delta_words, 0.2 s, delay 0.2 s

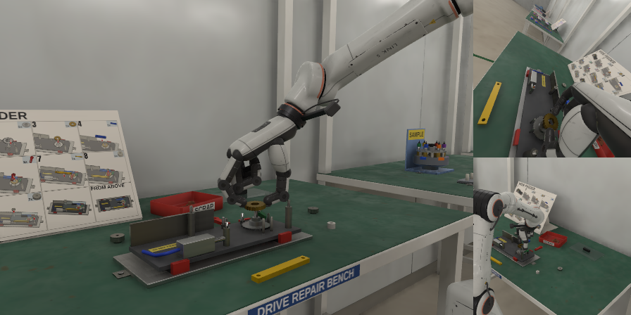R 38 193 767, -1 100 -2, -98 -2 -21, 19, tips 24 39 155, 25 95 156, 9 64 89, -14 60 80, -31 60 72. Camera 259, 0 12 99, 100 0 0

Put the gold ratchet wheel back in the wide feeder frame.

R right 2 down 18 cw 1 close 16t503522490i503480491m500499500r500500500l501500500
